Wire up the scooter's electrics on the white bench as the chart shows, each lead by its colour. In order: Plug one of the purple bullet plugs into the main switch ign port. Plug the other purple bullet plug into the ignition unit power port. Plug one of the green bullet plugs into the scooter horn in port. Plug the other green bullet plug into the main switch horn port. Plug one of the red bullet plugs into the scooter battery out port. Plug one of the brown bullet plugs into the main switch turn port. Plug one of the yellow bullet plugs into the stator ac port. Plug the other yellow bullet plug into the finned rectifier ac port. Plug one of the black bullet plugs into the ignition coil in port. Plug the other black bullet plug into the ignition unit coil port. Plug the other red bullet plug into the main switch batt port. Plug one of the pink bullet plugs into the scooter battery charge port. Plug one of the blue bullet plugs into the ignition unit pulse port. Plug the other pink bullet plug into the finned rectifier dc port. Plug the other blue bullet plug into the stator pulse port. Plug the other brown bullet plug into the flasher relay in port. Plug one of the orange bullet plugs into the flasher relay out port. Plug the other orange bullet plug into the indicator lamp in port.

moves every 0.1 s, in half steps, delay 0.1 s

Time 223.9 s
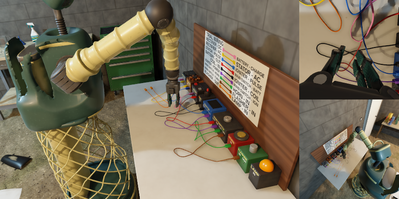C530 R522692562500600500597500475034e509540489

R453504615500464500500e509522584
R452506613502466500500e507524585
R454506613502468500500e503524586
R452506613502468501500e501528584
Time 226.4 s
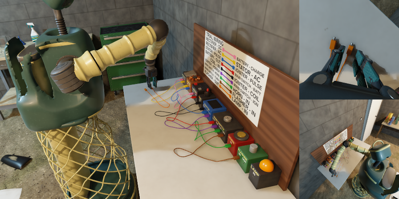C530 R489702645500600500588500547033e507571551

R499506496500508500500
R497510497
R498510499
R500510500
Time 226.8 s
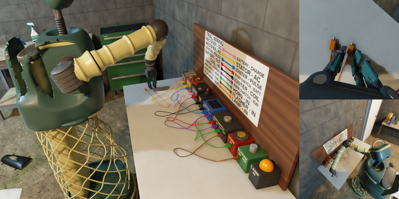C530 R489704645500600500590500544026e507572552

R500512500
R498512500
R498510500
R500510500
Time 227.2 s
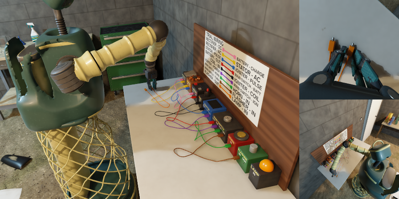C530 R489706645500600500590500544026e507573552

R500512500
R500500500
hold
hold
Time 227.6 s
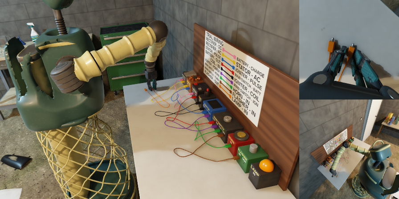C530 R489707645500600500590500544026e506573553

hold
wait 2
R500500500500500500474
hold
hold
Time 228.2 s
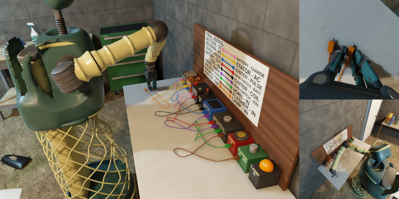C530 R489707645500600500590500544016e506573553

hold
R500498500
R500484500
R500462500500502500500
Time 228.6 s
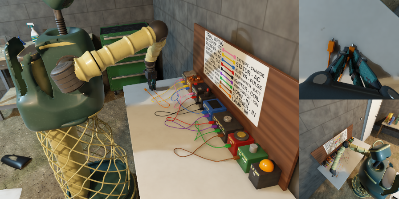C530 R489705645500600500590500544013e506572552

R498434499500514500500e494454485
R496408499500526500500e491438480
R492390502498538500500e484424477
R488380503498548500500e476414477
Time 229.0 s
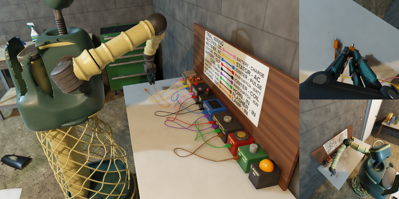C530 R489687645500600500596500526013e504559548

R484378502498554500500e470412479
R482376502500558502500e464410478
R480378503500562502500e458410480
R480378501499564502500e454412481
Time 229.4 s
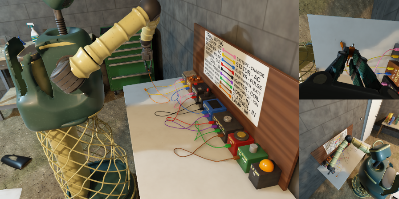C530 R485660645501600500599500483013e496538544

R480376503499566502500e449414480
R483376504500566500500e445418479
R486376502498566500500e441420478
R488376501499566502500e439424478
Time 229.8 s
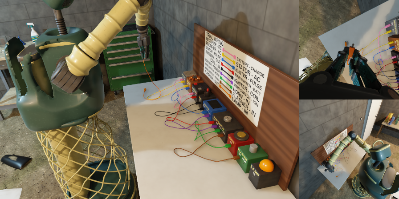C530 R481633646501600500578500438013e483520539

R490376502500564502500e439430478
R494376501500560500500e439436478
R496376501498556500500e439442480
R498378500498552500500e442448482
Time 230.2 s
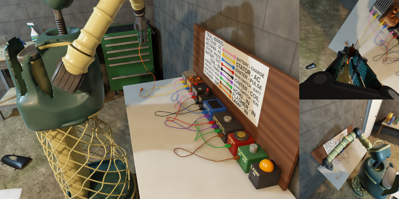C530 R480606646500600500542500409013e470505534

R500386502500542500500e449456484
R500400502500534500500e457466486
R500422502500520500500
R500442502500508500500
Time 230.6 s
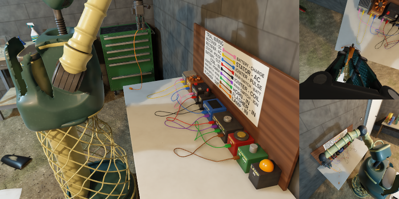C530 R479583646500600500518500402013e460497531

R500464500
R500484500
R500494500
hold
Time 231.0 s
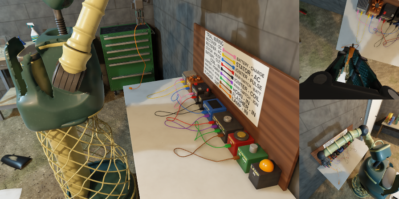C530 R480578646500600500517500401013e458496530

hold
R500500500
hold
hold
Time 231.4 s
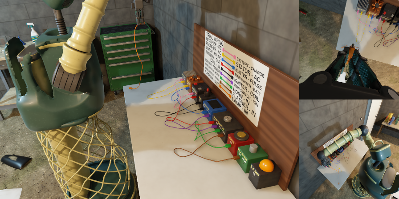C530 R480578646500600500517500401013e458496530

hold
hold
R501502479
R500504452
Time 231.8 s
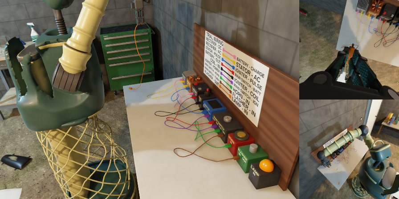C530 R480579645500600500517499401013e458495529

R502504417e509484423
R503506390e512482400
R505508373e506480385
R505510367e498482379
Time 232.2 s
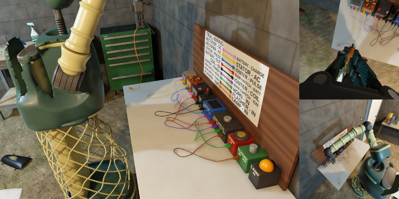C530 R480580622501600501517500401013e459491508

R503512365e496488377
R504512363e493494376
R507510364e489500375
R505510365e485506376
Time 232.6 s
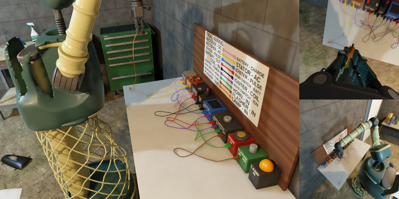C530 R481583593500600501517501401013e458489480

R505510365e483512374
R505510365e478520372
R504512363e476528372
R504512363e471534371
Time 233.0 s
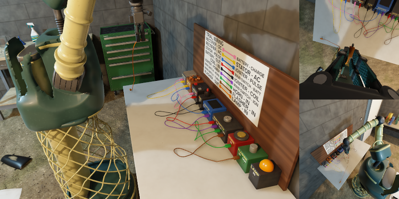C530 R482586563500600501517501401013e453494450

R505510365e467542370
R505510365e463552371
R509514366e462562374
R516522366e465572379
